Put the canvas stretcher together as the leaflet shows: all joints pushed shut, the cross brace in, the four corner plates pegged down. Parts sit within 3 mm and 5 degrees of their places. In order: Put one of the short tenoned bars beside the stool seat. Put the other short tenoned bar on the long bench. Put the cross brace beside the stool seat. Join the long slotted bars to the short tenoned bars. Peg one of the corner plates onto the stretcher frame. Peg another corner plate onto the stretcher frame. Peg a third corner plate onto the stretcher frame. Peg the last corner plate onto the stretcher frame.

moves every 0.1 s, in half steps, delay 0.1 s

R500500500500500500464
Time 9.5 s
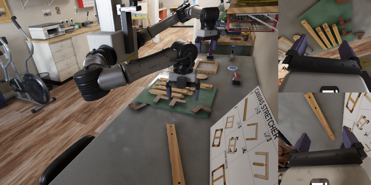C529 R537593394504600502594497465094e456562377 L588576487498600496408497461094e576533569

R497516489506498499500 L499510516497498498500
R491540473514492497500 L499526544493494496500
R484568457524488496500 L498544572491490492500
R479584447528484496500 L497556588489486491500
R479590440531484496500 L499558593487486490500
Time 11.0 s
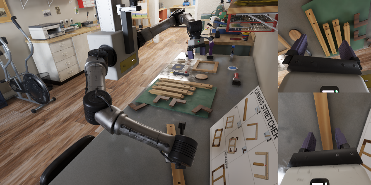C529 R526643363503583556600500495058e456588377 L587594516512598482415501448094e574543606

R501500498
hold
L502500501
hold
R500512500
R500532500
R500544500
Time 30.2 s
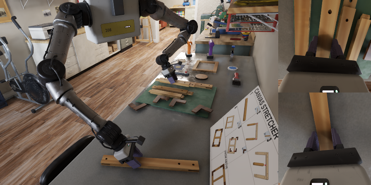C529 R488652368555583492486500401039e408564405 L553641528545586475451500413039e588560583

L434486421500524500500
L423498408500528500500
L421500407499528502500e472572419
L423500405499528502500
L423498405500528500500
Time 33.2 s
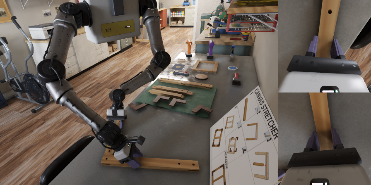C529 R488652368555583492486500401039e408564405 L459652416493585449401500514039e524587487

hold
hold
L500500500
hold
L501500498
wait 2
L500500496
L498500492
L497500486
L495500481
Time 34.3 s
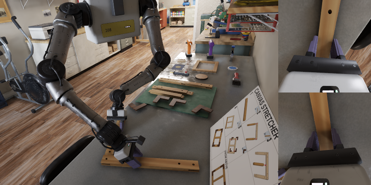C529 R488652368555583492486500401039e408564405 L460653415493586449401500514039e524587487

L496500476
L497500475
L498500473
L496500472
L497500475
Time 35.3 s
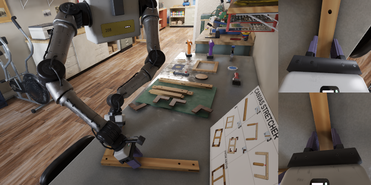C529 R488652368555583492486500401039e408564405 L458653405493586449401500514039e516583482

L500500500500500500514
hold
hold
hold
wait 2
L500482500
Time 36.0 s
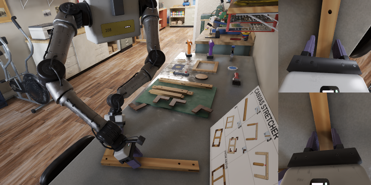C529 R488652368555583492486500401039e408564405 L458653405493586449401500514053e516583482

L500452500
L510430514500496500504
L532430539500488500500
L553450566500480500500
L568478584500474500500
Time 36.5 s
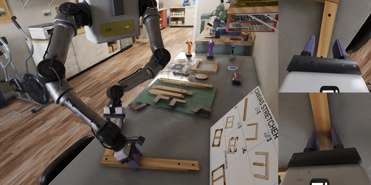C529 R488652367555583492486500401039e408564405 L461640408495585448401500511057e526582482

L572496592498470499500
L576502594498470499500
L575500596500470500500
L576500597501468498500
L575502596499468497500e553524582
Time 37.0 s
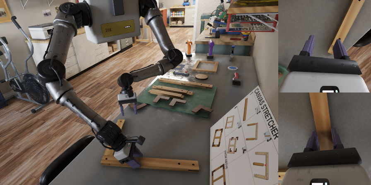C529 R488652368555583492486500401039e408564405 L479637431508585448401500486057e545588497

L575502596498468499500
L576502597498468499500
L576500597498468499500
L575500599501468498500
L575502599501468498500
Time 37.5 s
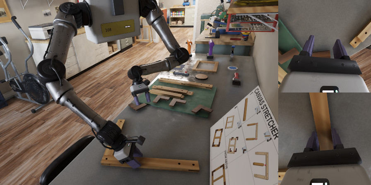C529 R488652368555583492486500401039e408564406 L498636456522584451409500459057e559592519

L576502597498468499500
L576500597498468499500
L574500597499468497500
L574500597499470497500
L574500597500470500500
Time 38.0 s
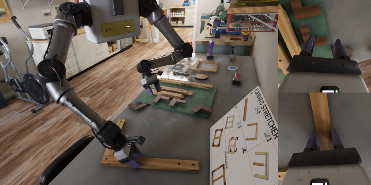C529 R488652368555583492486500401039e408564406 L517636481536584458424500435057e570590542

L576498597500470500500
L575498596498470499500
L572498596498470499500
L562508586499474497500
L550524564501480498500
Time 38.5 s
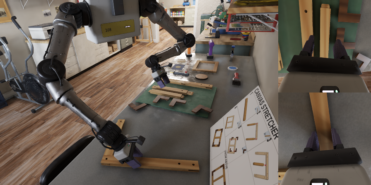C529 R488652368555583492486500401039e408564406 L536636507546583469444500417057e580578567

L529530537500488500500
L513520517
L502508504
hold
hold
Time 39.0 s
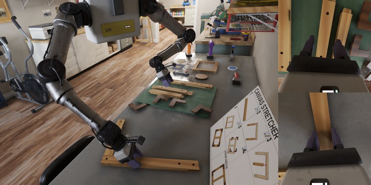C529 R488652368555583492486500401039e408564406 L543640516549583473452500412057e582573574

hold
L500520500
L500540500
L498548499
L497540501
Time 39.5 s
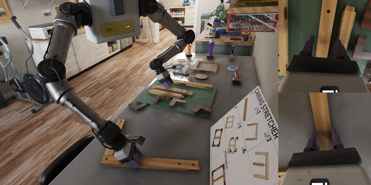C529 R488652368555583492486500401039e408564406 L544646516549583473452500412057e581575574

L499524502
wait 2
L500500500500500500460
L501500498500500500460
L501500498500500500460
L500500500
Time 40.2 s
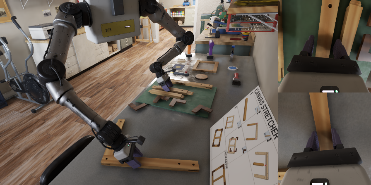C529 R488652368555583492486500401039e408564406 L543650516549583473452500412057e580577573

L500500500500500500460
L500500500500500500460
L500500500500500500490
L500500500500500500490e504498493
L500496500500500500490
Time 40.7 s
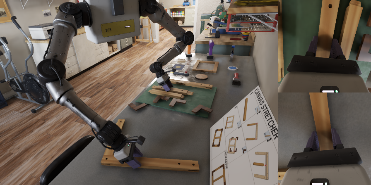C529 R488652368555583492486500401039e408564406 L543650516549583473452500412039e580577573

L500478500
L500460500
L502466501
L502482501
L500494500
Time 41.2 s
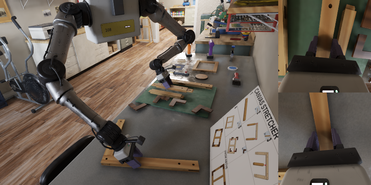C529 R488652368555583492486500401039e408564406 L543644516549583473452500412039e582574573

hold
hold
hold
L502476482500506500500
L504454460500512500500
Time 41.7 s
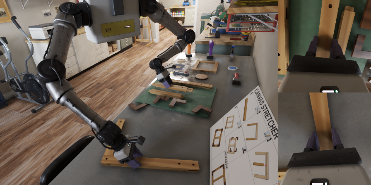C529 R488652368555583492486500401039e408564406 L543643516549583473452500412039e582574573

L507462424500522500500
L506484395500532500500
L505498378500536500500
L505498378498538499500
L507498379498538499500
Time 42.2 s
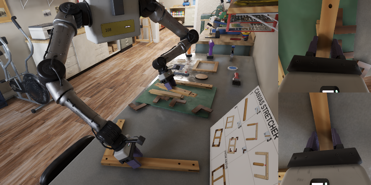C529 R488652368555583492486500401039e408564406 L545637492541583462432500427039e585574563

L506498381500540500500
L507500379500540500500e511488422
L507500379499540502500
L506498381499540502500
L506498381500540500500
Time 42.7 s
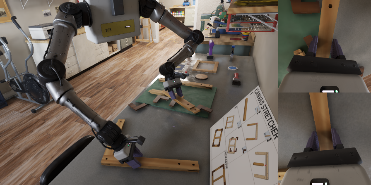C529 R488652368555583492486500401039e408564406 L547637461525583450411500455039e587572543

L506498381500538500500
L506498381500538500500
L504500383500538500500
L504500383500538500500
L505500386500538500500
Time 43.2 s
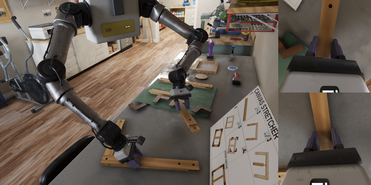C529 R488652368555583492486500401039e408564406 L548637430507583445401500488039e586567521

L505504390499536502500
L504528413499528502500
L504552441500518500500
L502564473501510498500
L500562493
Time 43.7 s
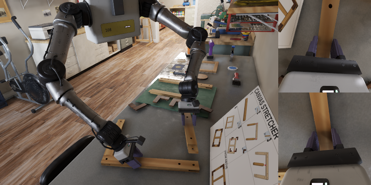C529 R488652367555583492486500401039e408564406 L549644407492583444401500514039e578561499

L500544504500500500500
L500524504
L501510503
L500506500
hold
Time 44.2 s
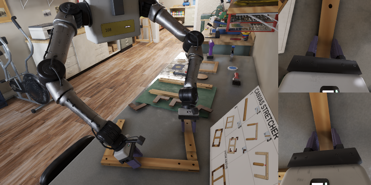C529 R488652368555583492486500401039e408564406 L549652407492583444401500514039e572565496

hold
hold
L500500496
L501500491
L501500484
L498500480
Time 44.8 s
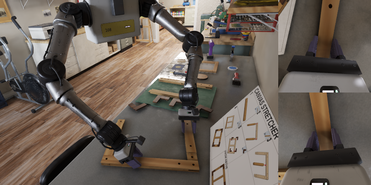C529 R488652368555583492486500401039e408564406 L549652406492583444401500514039e572565495

L496500476
L494500475
L495500474
L495500474
L495500474
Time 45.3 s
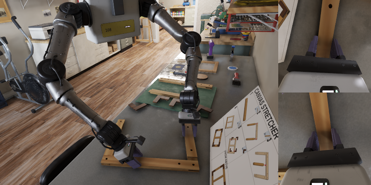C529 R488652368555583492486500401039e408564406 L549652399492583444401500514039e567565489

L495498478
L497498486
hold
hold
hold
L500500500500500500514
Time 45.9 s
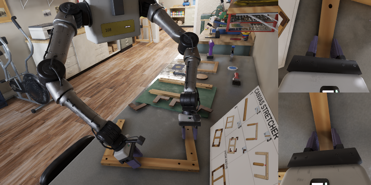C529 R488652368555583492486500401039e408564406 L548652396492583445401500514039e563565486

hold
hold
hold
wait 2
L500484500
L500452500
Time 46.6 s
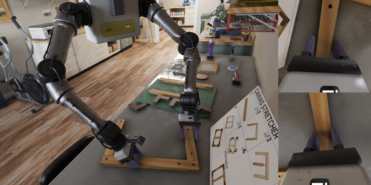C529 R488652368555583492486500401039e408564406 L548652396492583445401500514053e563565486

L501432517500494500500
L495432549502484501500
L488452584502474501500
L485476604500468500500
L485494615500464500500
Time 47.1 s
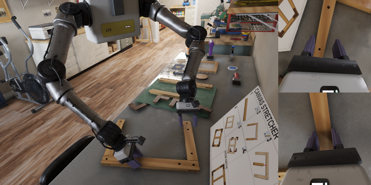C529 R488652367555583492486500401039e408564406 L546638405498583445400500504053e576559495

L486500618500462500500
L486500618500460500500
L484500620502460501500
L484502620502460501500
L484502620502460501500
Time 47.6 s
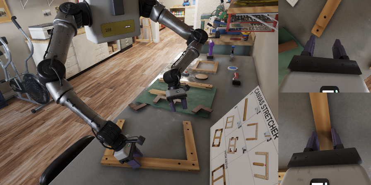C529 R488652368555583492486500401039e408564406 L543636434516583447404500471053e584567517

L483502622502460501500
L483502622502460501500
L483502622503460499500
L483502622503460499500
L482502623501460498500
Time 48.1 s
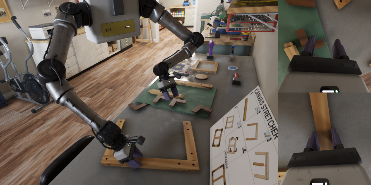C529 R488652368555583492486500401039e408564406 L539636465533584456421499439053e584575535

L481502625500460500500
L482504623502462501500
L484508617503464499500
L488516591503472499500
L491528553502484501500
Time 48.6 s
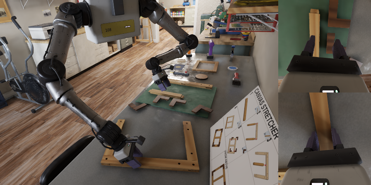C529 R488652368555583492486500401039e408564406 L534636496546584470446499416053e580581553

L497528520
L500516504501498498500
hold
hold
hold
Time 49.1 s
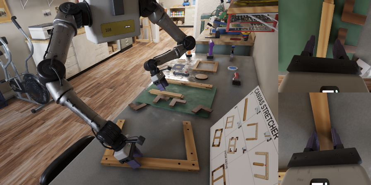C529 R488652368555583492486500401039e408564406 L533641503548584474452500412053e578583557

L500520500
L500540500
L499548502
L498540499
L500524500
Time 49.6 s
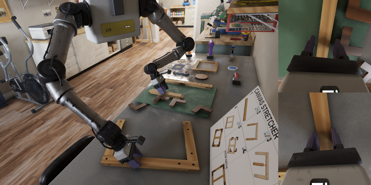C529 R488652368555583492486500401039e408564406 L533648503548584474452500412053e577584557

hold
hold
L500500500499500502460
L500500500499500502460
L500500500500500500460
L500500500500500500460
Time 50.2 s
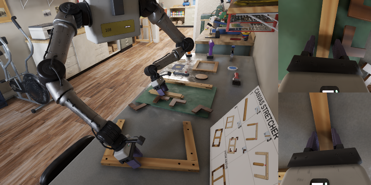C529 R488652368555583492486500401039e408564406 L533650503548584474452500412051e576585557

L500500500500500500460
hold
L500496500
L500478500
L500460500
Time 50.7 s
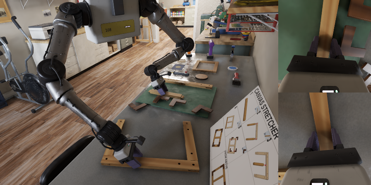C529 R488652368555583492486500401039e408564406 L533650503548584474452500412035e576585557

L503464499
L501480498
hold
hold
hold
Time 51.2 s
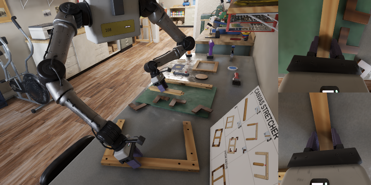C529 R488652368555583492486500401039e408564406 L533644503548584474452500412035e577583557

L496476483500506500500
L488456462500512500500
L480462426500524500500e503502438
L471484399500534500500e497506418
L467496383500540500500
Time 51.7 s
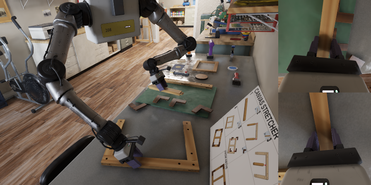C529 R488652368555583492486500401039e408564405 L530637493544584468442500419035e578583551

L464498384500540500500
L466500387500542500500
L466500387500542500500
L468500388500542500500
L465498389499540502500
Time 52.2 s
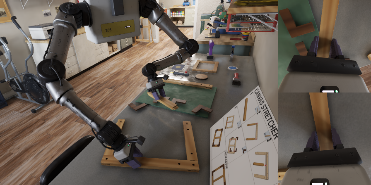C529 R488652368555583492486500401039e408564405 L521637463530584455416501445035e575583529

L465498389499540502500
L466500392500542500500
L467500390500542500500
L465500389499540502500
L465498389499540502500
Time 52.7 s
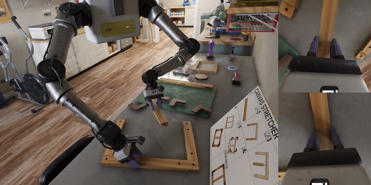C529 R488652368555583492486500401039e408564405 L513637434512584447402500479035e571578508

L464500391500540500500
L467510395500538500500
L471524407500534500500
L481548439500522500500
L492564474499510502500
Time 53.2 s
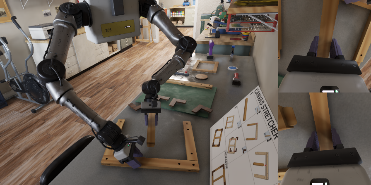C529 R488652367555583492486500401039e408564405 L504640407494584446401501512035e560571488

L498566499
L502550504500500500500
L502526501
L502510501
hold
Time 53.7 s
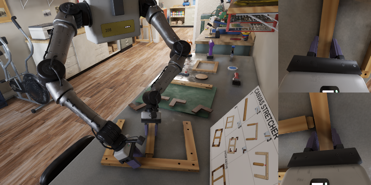C529 R488652368555583492486500401039e408564405 L504652405492584446401500514035e552575487

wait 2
L500500500
hold
L499500494
L499500490
L498500485
L497498482
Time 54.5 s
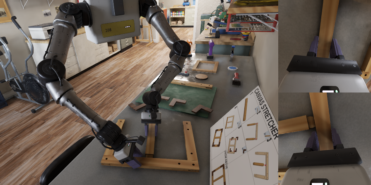C529 R488652368555583492486500401039e408564405 L504652404492584446401500514035e552575486

L495498481
L497500482
L498500487
hold
hold
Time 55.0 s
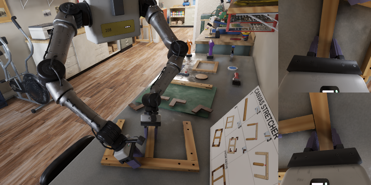C529 R488652368555583492486500401039e408564405 L503652400492584446401500514035e548574483

hold
hold
L500500500500500500514
hold
hold
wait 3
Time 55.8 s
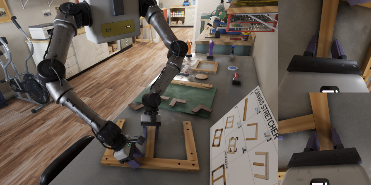C529 R488652368555583492486500401039e408564405 L503652400492584446401500514049e548574483

L500494500
L500468500
L504440505500498500509
L519428526500494500500
L537438554500486500500
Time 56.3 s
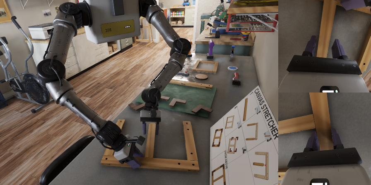C529 R488652367555583492486500401039e408564405 L503644401493584446401500513049e552571483

L554462580500480500500
L561486595502476501500
L566500602502474501500
R500500500499500497500 L566502602500472500500
L567502600500472500500
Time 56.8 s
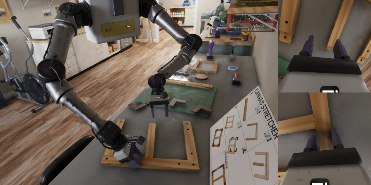C529 R488652368555583492486500401039e408564405 L518637423503584446400500494058e571570498

L567502600502472501500
L566502602502472501500
L566500602500472500500
L564500601500472500500
L567500600500472500500
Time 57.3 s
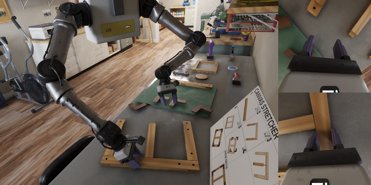C529 R488652367555583492486500401039e408564405 L535637449516584448405499469058e584571522

L565500599501472498500
L566500602503472499500
L564500601502472501500
L567500600500472500500
L564500601500472500500
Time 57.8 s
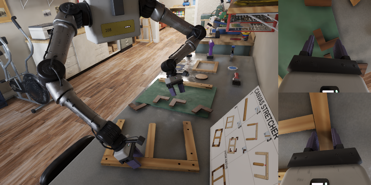C529 R488652367555583492486500401039e408564405 L552636476528585455416499446058e592566547

L566500602500472500500
L564500601500474500500
L564500601501474498500
L566500602503472499500
L564498601502472501500
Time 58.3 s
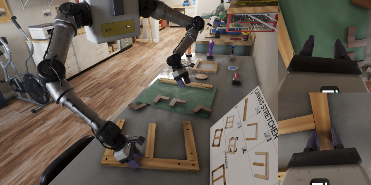C529 R488652367555583492486500401039e408564405 L569636502539585463431500427058e595555570

L566498602500474500500
L563500600500474500500
L556510589500478500500
L546520573502482501500
L526524545502490501500
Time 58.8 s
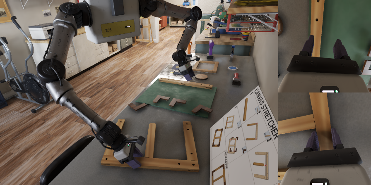C529 R488652367555583492486500401039e408564405 L584637527545585473449500414058e594540586

L510520518
L502512501500498500500
hold
L500500500
hold
L498504499
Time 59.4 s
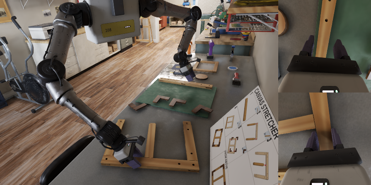C529 R488652367555583492486500401039e408564405 L587641531546585475452500412058e594539588

L500520500
L500538500
L499546502
L499540502e499528478
L500524500e501514487
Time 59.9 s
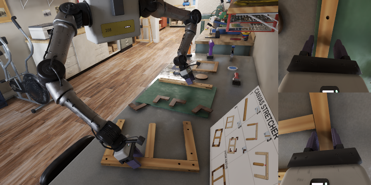C529 R488652367555583492486500401039e408564406 L586648531546585475452500412058e593544586

hold
hold
L501498503501500498460
L502498501501500498460
L500500500500500500460
